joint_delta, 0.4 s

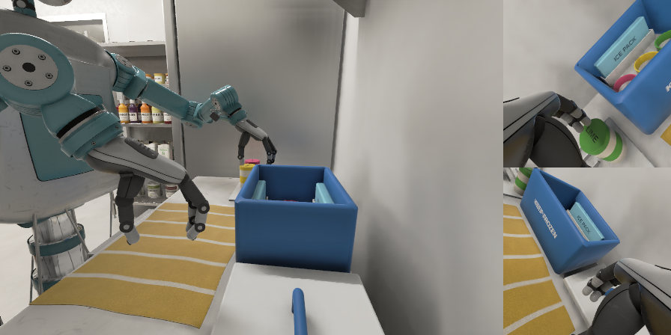R joints 55 51 -56 113 54 -65 24, 493 -191 124, 0 0 -100, 86 50 0, 61, tips 15 9 124, 21 85 126, 4 86 125. L joints 49 49 -46 111 38 -79 47, 521 259 125, 0 0 -100, -100 -1 0, 70, tips 15 -4 124, 21 -89 125, 4 -89 125. Torso joints 354. Base. Camera 687 -451 292, -24 94 -24, 97 24 0

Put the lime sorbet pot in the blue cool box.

R501498500497501500499501t500500500i500499500m500500500 L493467487419474552476500t500500500i500500500m500500500
